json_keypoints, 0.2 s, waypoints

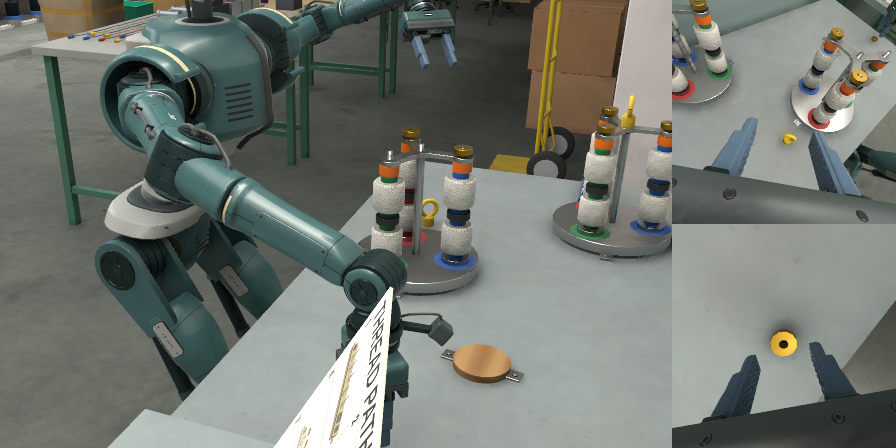R 540 -513 58, 0 0 -100, 65 -76 0, 53. L 401 347 338, 47 -57 -67, -77 -64 0, 55. Base. Camera 773 -1268 698, -32 85 -41, 94 35 0
{"right": {"points": [539.2, -513.1, 178.4, 516.2, -485.4, 58.3, 563.3, -540.7, 58.5]}, "left": {"points": [343.6, 415.0, 418.5, 371.7, 322.8, 337.8, 429.3, 370.8, 337.9]}, "base": [0.0, 0.0, 0.000]}

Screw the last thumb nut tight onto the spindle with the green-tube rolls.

{"right": {"points": [539.8, -511.6, 155.3, 516.2, -484.9, 35.0, 563.4, -540.2, 35.5]}, "left": {"points": [343.8, 415.0, 418.5, 371.9, 322.8, 337.8, 429.5, 370.7, 337.9]}, "base": [-0.1, 0.1, 0.000]}
